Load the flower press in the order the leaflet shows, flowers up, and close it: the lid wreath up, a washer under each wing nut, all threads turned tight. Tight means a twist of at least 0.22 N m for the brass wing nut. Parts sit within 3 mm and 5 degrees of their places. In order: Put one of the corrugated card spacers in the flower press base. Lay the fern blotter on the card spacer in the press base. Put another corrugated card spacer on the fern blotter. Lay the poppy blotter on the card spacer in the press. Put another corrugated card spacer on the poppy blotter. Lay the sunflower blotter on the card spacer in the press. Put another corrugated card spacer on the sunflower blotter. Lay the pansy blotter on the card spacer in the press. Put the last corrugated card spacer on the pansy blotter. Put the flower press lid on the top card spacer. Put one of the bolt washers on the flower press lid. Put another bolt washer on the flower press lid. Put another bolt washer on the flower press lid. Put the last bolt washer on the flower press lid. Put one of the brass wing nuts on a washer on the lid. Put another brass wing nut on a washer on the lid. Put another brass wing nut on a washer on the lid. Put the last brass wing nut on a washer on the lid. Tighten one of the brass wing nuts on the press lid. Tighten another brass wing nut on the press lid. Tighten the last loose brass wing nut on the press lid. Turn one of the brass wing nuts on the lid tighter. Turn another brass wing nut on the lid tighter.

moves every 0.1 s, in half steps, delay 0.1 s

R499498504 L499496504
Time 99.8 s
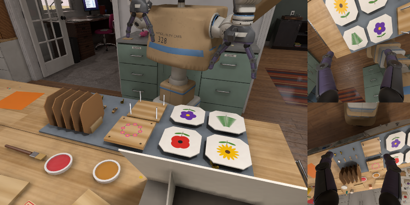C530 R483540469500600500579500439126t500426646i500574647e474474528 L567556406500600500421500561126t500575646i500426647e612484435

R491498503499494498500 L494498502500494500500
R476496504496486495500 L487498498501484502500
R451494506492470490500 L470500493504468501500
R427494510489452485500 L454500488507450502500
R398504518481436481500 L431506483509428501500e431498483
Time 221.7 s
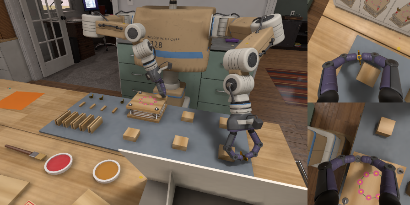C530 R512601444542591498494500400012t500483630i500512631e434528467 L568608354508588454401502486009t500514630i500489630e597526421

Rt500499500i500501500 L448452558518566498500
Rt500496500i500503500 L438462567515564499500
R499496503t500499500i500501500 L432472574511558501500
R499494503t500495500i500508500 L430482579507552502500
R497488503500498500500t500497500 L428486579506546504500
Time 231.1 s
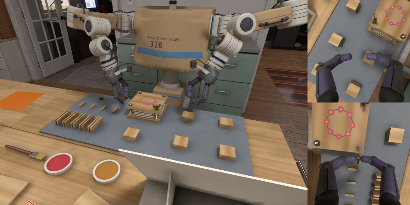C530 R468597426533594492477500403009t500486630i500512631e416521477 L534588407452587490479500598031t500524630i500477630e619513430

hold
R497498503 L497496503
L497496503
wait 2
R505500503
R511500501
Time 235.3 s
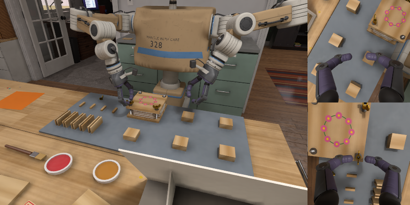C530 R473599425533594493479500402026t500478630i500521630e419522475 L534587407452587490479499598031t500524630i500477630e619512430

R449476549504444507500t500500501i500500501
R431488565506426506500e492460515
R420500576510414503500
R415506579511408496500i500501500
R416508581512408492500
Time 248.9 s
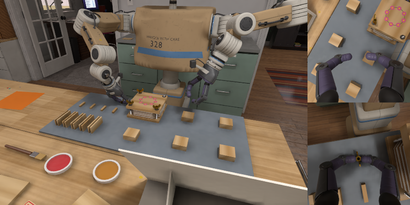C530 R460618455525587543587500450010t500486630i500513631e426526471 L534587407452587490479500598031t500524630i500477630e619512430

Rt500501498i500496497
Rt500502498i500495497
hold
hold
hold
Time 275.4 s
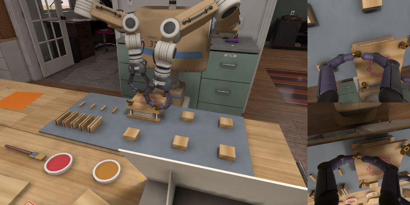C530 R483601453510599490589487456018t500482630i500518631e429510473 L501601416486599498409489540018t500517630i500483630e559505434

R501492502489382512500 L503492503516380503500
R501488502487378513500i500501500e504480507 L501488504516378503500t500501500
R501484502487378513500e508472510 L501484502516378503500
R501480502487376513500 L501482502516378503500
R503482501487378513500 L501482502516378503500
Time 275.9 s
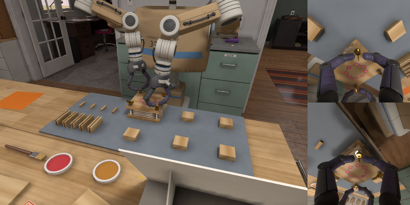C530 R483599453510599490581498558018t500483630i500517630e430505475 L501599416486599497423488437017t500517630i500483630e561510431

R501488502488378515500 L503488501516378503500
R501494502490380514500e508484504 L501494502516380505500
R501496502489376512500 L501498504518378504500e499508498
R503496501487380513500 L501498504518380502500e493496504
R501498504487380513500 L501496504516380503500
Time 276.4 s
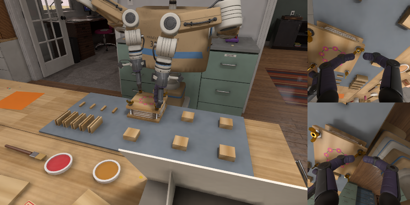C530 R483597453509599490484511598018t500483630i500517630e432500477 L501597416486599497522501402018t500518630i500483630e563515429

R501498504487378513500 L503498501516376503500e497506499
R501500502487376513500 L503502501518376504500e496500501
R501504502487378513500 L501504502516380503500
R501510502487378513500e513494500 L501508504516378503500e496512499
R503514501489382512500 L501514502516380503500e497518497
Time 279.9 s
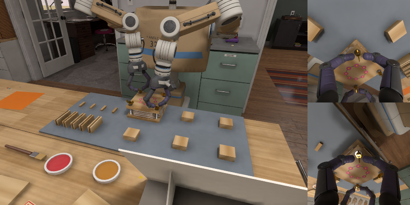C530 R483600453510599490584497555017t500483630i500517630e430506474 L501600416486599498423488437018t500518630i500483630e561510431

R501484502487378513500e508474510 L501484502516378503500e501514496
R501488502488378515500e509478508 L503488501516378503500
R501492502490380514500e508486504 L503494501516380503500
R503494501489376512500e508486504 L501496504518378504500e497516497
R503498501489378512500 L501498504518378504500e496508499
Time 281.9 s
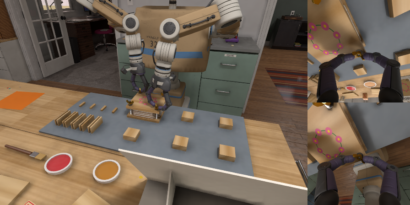C530 R483602453510599490434514574018t500482630i500517630e433501475 L501602416486599497574508433019t500518630i500483630e561512430

R501498502511614490500 L501498502484614497500
R501498502511614488500i500499500e493510498 L501498502484614497500
R501498502511618488500 L503496501484616497500
R501496504511616488500 L503496501484614497500
R503498501511614488500 L503498501484614497500t500499499e496494506
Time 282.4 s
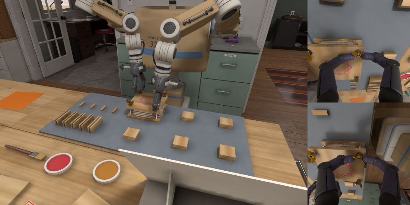C530 R483602453509599490544505590018t500482630i500518631e432505474 L501601416486599498468493405018t500518630i500483631e559506433

R503498501511616488500 L503498501482614498500e499504498
R503498501513616487500 L503498501482614498500
R503498501511616488500 L503498501484614497500e498502501
R501498502511618488500 L503498501484616497500e497504499
R501496502506564494500i500499500 L501498502491564499500e503516490
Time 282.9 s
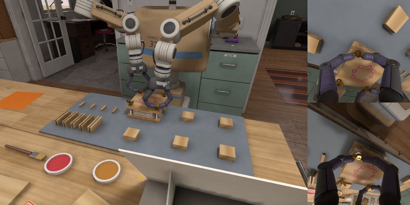C530 R483602453510599489599491506018t500482630i500517631e430509473 L501602416487599497403486481018t500517630i500483630e558504434

R501496502499472503500 L501496502503472501500
R501496502491406510500i500498499e506486504 L503494501514404504500
R501492502487382513500i500499499 L501492502516382503500
R503486501487380513500i500500499 L501488504516380503500t500501500
R501482502489378512500i500501500 L501484504516378503500
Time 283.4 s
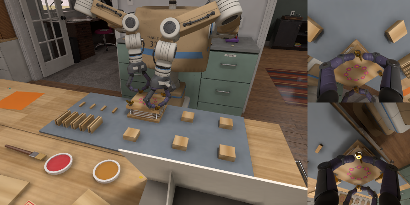C530 R483601453510599490585497552017t500483630i500516630e430507474 L501601416486599497423487438017t500517630i500483631e561509431

R501482502490380514500e507474508 L503482501516380505500
R501484502487380513500e509474508 L501484502518380504500e501514497
R503488503487380513500e506480506 L501488502518380502500e497514497
R501492502487380513500e506486504 L501494504518380502500e497520497
R501496502487376513500e508488504 L501496504516378503500e497516497
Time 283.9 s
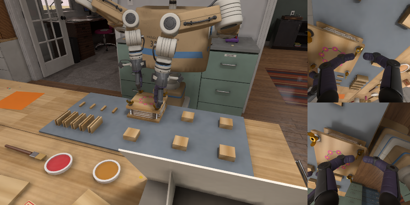C530 R483597453509599490491511599018t500483630i500517630e432501476 L501597416486599497523501403018t500518630i500483631e562513429

R501498502489378512500 L503498501516380503500e497508499
R501498502487376513500 L501496502516378503500e495496504
R501498502487380513500 L503498501516380503500e497496503
R501500504487378513500 L501500504516378505500e497508499
R501504502487380513500 L501504502516378505500e497508499
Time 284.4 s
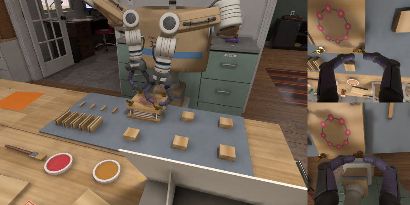C530 R483597453509599490407512534018t500483630i500517630e434497477 L501597416487599496597512478018t500518630i500483631e562514429

R503510501489380512500 L501510502518380504500
R503514501489380512500 L501514502516380505500e497516497
R500514500 L503514501509432501500e497508499
R501510502501522497500 L503510503497522499500e495494504
R499504504508590491500 L501506504489588498500
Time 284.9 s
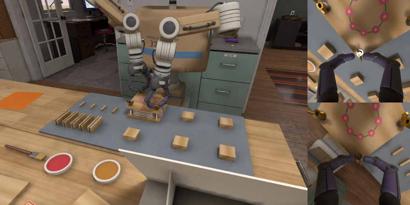C530 R483601453509599490412504453018t500483630i500517630e436497477 L501601416487599497581512558018t500518630i500483631e562517428

R501500502509612489500 L501500502484612497500
R501498502511616488500e492516494 L501496502484616497500
R501498502511616488500 L501496502484614497500
R501498502511616488500 L503496501484614497500
R501498502511616488500e492514496 L503498501484614497500t500499500
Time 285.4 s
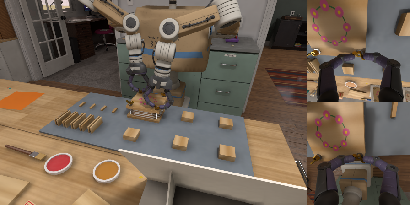C530 R483602453509599490415513551018t500482630i500517630e434501475 L501602416487599497591511461019t500518630i500483631e561512430

R501498502513616487500 L501498502484616497500
R501498502513616487500 L501498502484616497500
R501498502511614490500 L501498502484612497500t500499500
R501498502511616490500e497508497 L501496502484612497500t500499500
R501498502511616488500i500499500 L503496501484614497500e492488509
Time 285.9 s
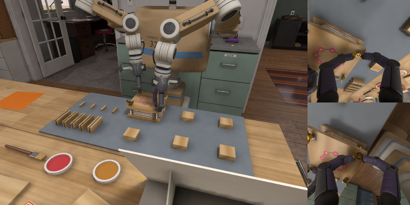C530 R483602453509599490505510599018t500482630i500517631e431505474 L501602416486599497511498401019t500518630i500483631e559507433

R501498502511614488500 L503496503484614497500e496500501
R503498501511614488500 L503498501484614497500t500499500e499506498
R503498501511616488500 L503498501484614497500e497506499
R501498502511616488500 L503498501484614497500
R501496502511614488500 L501498502484612497500e497504499
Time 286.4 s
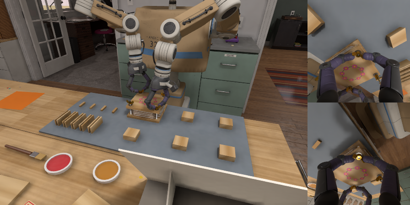C530 R483602453510599489590496543018t500482630i500517631e430507474 L501602416486599497419487443018t500518631i500483630e559505434

R503498501509588490500 L501498502487588498500t500499499
R503498501505546496500 L503498501494546500500
R501498502502512499500 L503496501498512501500
hold
Ri500499499
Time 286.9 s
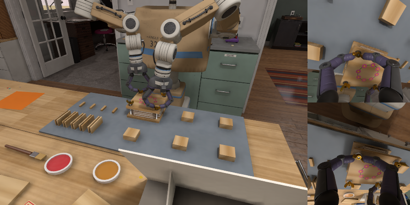C530 R483602453509599490599490493018t500482630i500517631e429510473 L501602416486599497401486490018t500517630i500483631e559504434

hold
R503496501497474503500 L501498502504474501500
R503496501492426507500 L503496501509426501500
R501494502489392510500i500499500 L503494501514392504500
R501492502489382512500e506480506 L501492504516380505500t500501500
R503488501489380512500i500500501 L501488504518380502500
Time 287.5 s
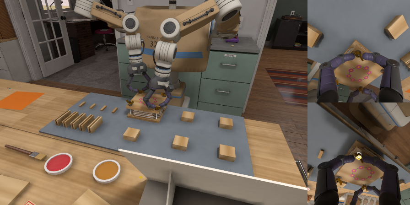C530 R483601453510599490592495539017t500483630i500516630e429509473 L501601416486599497417487447017t500517630i500483631e560507432

R503482501487380513500 L503484501518382502500
R501480502487380513500i500501500 L501484502516380503500
R501484502487378513500e507476508 L501484502516378503500
R501490502489380512500 L501488504516380503500
R501492502487380513500 L503494503518380502500
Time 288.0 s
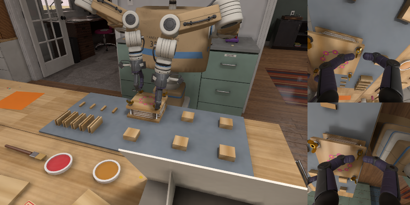C530 R483598453509599490506510599018t500483630i500517631e431502476 L501598416486599497512498401018t500518630i500483631e562513429

R501494502487378513500 L501496502518380504500e499508498
R501496502487378513500 L501496502516378503500e495496504
R503498503487380513500 L503498501516380503500e492502503
R501498504487380513500 L501498504516380503500e498502501
R501500502487378513500 L501500502516378505500e499506498
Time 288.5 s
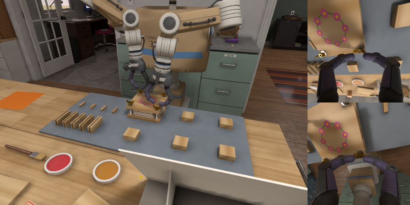C530 R483597453509599490414513549018t500483630i500517631e433498477 L501597416487599497593512466018t500518630i500483631e562515429

R500504500489378512500 L501504502516380505500e496508499
R503510501489380512500 L503510501516380503500e496510499
R501516502487380513500 L503516503516380503500e497518497
R499514503 L501514504510430503500e497518497
R501508502501520497500 L501510502498522501500
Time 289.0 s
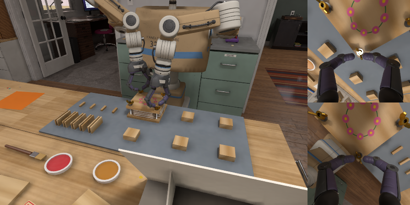C530 R483599453509599490412503452018t500483630i500517631e436496477 L502599416487599497577512562018t500518630i500483631e562517428

R501506502508586491500e496514493 L503504501489586498500
R501502502511608490500 L501500502484608497500
R501498504511612488500 L501498502484614497500
R501496502511612488500 L501496504484614497500
R501498502511612488500 L501496504484614497500
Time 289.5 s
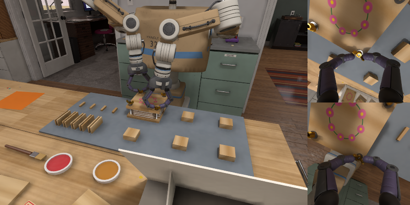C530 R483602453509599490401508490018t500483630i500517631e435499476 L501602416487599497596514526018t500518630i500483631e561515429

R503498501511610490500e496512495 L501496502484612497500
R501498502511612490500 L501498502484614497500t500499500
R501498502509610490500 L501498502486612496500
R501498502509610489500i500499500 L501498502484612497500
R501498502511610488500e493512498 L501496502484612497500e490476514
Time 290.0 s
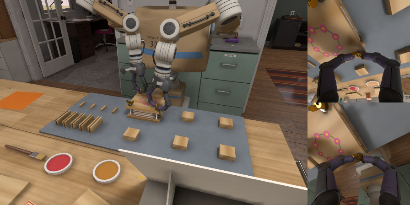C530 R483602453509599490441513580018t500482630i500518631e433503475 L501602416486599497570507429018t500518630i500483630e560509431

R501498502511610488500 L503496501484612497500
R501498502511610490500 L503496501484610497500e494492506
R501498502511610490500 L503498501484610497500e498502501
R503498501511610488500 L503498501484612497500e499506498
R503494501508580491500i500498499 L503494501489582498500
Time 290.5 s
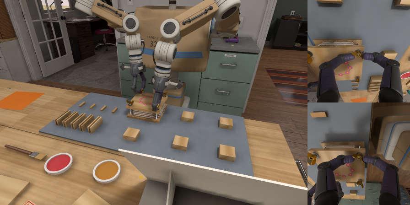C530 R483602453509599490547505588018t500482630i500518631e431506474 L501602416486599497465492407018t500518630i500483630e559505434

R501486502501524497500 L503488501497526499500
R499478498497474503500 L505480509503480501500
R500472494494440506500 L506472519505454503500
R497468486492418509500 L513470538507448502500
R493468479491402511500e506470513 L520474559507452502500
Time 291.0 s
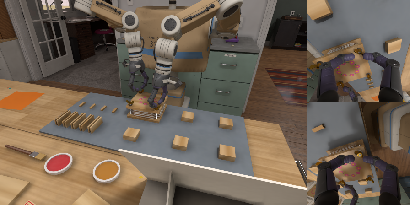C530 R482599453510599490563502577018t500482630i500517631e430505475 L502599417486599497444490417018t500518630i500483631e561503434

R490472472489394512500i500501500e508470512 L525482574506458500500
R491476467489392510500e509480508 L528490583506466500500
R490480465489390512500e510482505 L528498583504472501500
R488482464489388512500e515482506 L525502574504476501500
R488486464489388512500e516484503 L519502557504480499500
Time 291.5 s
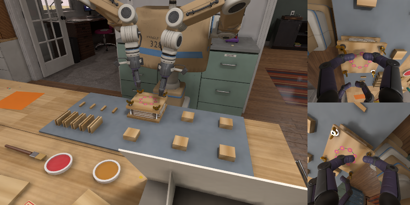C530 R480592445509599490466512593017t500483630i500517630e432498478 L508595436486599496483494402018t500517630i500483631e567500433

R488492464489388510500e517488501 L512500536504488499500
R490500463487388511500 L505498520
R490508463487388511500 L503500509502498499500
R488512464487388513500
R488514464487388513500
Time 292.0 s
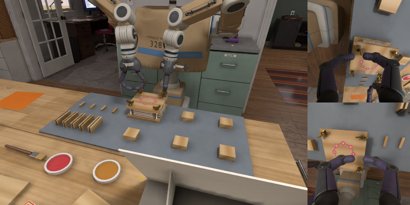C530 R477591434509599490402511518018t500483630i500517630e437495478 L511595444486599497493496400018t500517630i500483631e566499433

R489512468489396510500e513514487
R490510472491408510500
R493508479492434507500
R496504489495458504500
R499500496496478501500
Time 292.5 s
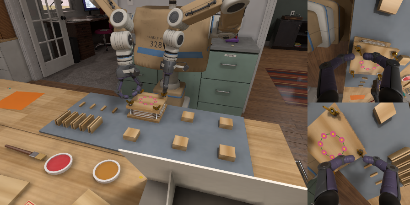C530 R474595426509599490423501436018t500483630i500517630e441497475 L511596444487599497493496400018t500517630i500483631e566499433

hold
hold
L501502502500502500500
L501508502
L501514502
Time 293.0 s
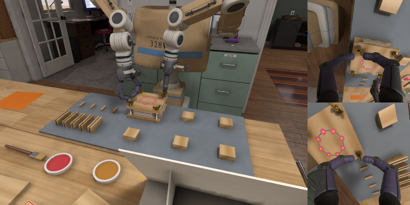C530 R474595425509599489429499429018t500483630i500517630e441497475 L511596444487599497493496400018t500517630i500483631e566500433

L501514502
L501512502
L501510502498508501500
L501508502494546500500
L501504502487588498500
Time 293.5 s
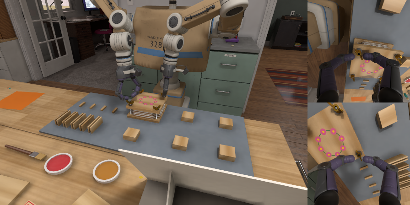C530 R474595425510599489429499429018t500483630i500517630e441497475 L511600444486599497490496401018t500517630i500483631e565502432

L501500502484608497500
L501498502484612497500e495486510
L501498502484614497500
L501498502484612497500
L501498502484614497500e494484513
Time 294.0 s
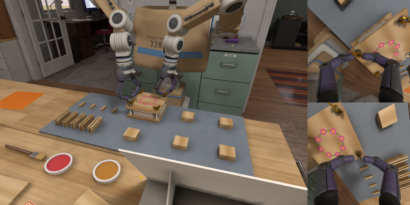C530 R474595425510599489429499429018t500483630i500517630e441497475 L511601444486599497415487449018t500517630i500483631e564499434

L501498502484612497500
L501496502484614497500
L501496502486612496500
L501498502484614497500e491484516
L501498502484614497500
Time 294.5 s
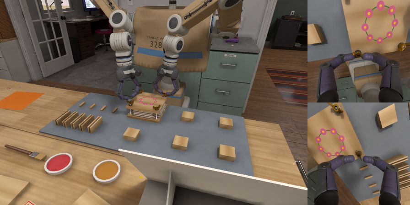C530 R474595425510599489429499429018t500483630i500517630e441497475 L511601444487599498414490549018t500517630i500483631e562495438

L501498502484612497500
L501498502487598498500t500501500
R498496501 L503496501498518501500
L503496501509434501500e506506492
R501496502501500502500 L501494502516388503500
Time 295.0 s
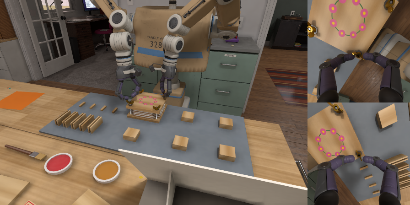C530 R474595425510599489429499429018t500483630i500517630e441497475 L511601444487599497472499596019t500518630i500483631e561492441

L501490502516380503500t500499500
R501498502 L503486501516380503500
L501482502516380503500e513506489
L501482504516380503500e510506492
L501486502516378503500e509510489
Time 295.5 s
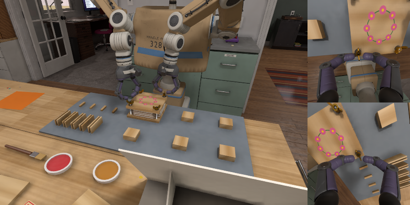C530 R473595425509599490429499429018t500483630i500517630e442497475 L511598444486599498403487520018t500517630i500483631e564495437

L501492502516380503500e508514487
L501494502516380503500e506514487
L501496502516380503500
L501498502516378505500
R501504504 L501500502516380505500
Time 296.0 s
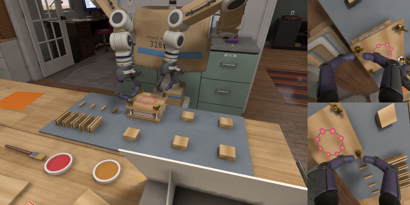C530 R473595425509599490429499429018t500483630i500517630e442497475 L511596444486599497441489420018t500517630i500483631e566498434

R501510504 L501500502516380503500e501518489
R501514502 L501502502518378502500
R501514502 L501506504518378502500
R501514502 L501512502516378503500e496526489
R501510502499508498500 L501516502514396504500e497524491
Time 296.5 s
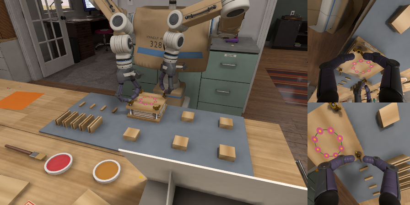C530 R474598425509599490429499429018t500483630i500517630e442499474 L511597444486599497545504411018t500517630i500483631e567504431

R501506502504550494500e484526491 L501514502503476501500e497512497
R501504502509594490500 L501508502491562499500e498500501
R499500503511618488500 L499502503484608497500e497488505
R501498502511620488500 L501498502484616497500
R501498502513622487500 L501498504484618497500
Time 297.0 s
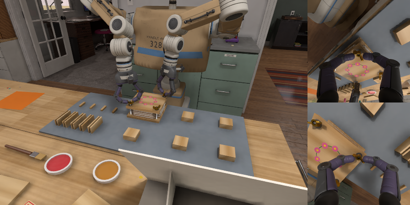C530 R473601425509599490403507478018t500482630i500517630e438504472 L511601444486599497546503411018t500517630i500483631e565505431

R501498502513622487500 L501498502484620497500e497484510
R501498502511622488500 L501498502484618497500
R501498502511624488500 L501496502482618498500
R501498502511622488500i500500501 L501496502482616498500
R499498503513620487500 L501498502484616495500e492482513
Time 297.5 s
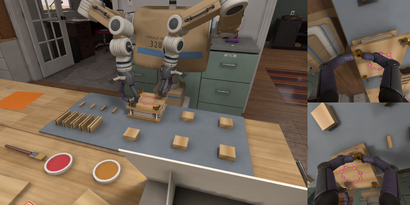C530 R474601425509599490439514578018t500482630i500517630e434511471 L511601444486599498443490418018t500518630i500483630e565501433

R501498502513622487500e496522495 L501498502484618495500
R501498504513622487500i500499500 L501496502484620497500
R501498504511620488500 L501498502484616497500
R501498502513622487500i500499499e499516496 L501498502482616498500e492484513
R499498503513624487500e504500499 L501498502482618498500
